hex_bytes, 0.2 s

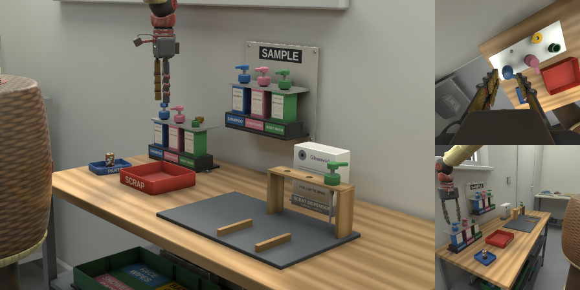R -164 310 1948, 0 100 0, 31 0 -95, 45. Base. Camera 517, 0 23 97, 100 -1 0

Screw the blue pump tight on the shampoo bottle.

7FA8027FE7FF801352A89800800800
